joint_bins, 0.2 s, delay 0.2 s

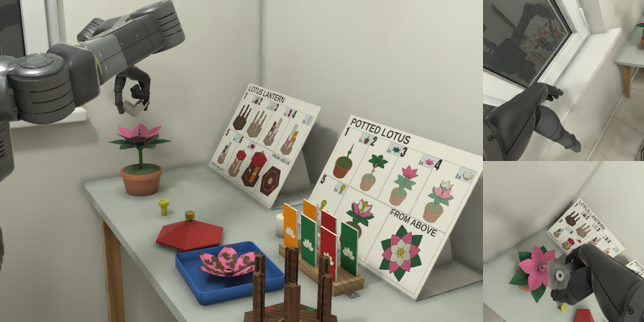R joints 109 33 -112 79 -109 85 -82, 600 -266 255, -1 1 -100, 63 -78 -1, 36, tips 15 10 124, 15 80 125, 6 43 69, -10 41 62, -21 40 56. L joints 91 61 -60 126 74 -97 59, 411 237 356, 0 0 -100, -100 0 0, 96, tips 15 12 123, 21 -106 124, 4 -106 125, -13 -107 122, -28 -104 102. Torso joints 333. Camera -967 -557 591, 95 0 -30, 0 -100 0

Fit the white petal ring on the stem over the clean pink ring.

123 126 126 124 126 123 130 88 128 128 128 128 128 128 128 128 128 128 128 128 128 128 129 127 129 128 129 127 129 128 255 128 128 128 128 128 128 128 128 128 128 128 128 128 128 128 130
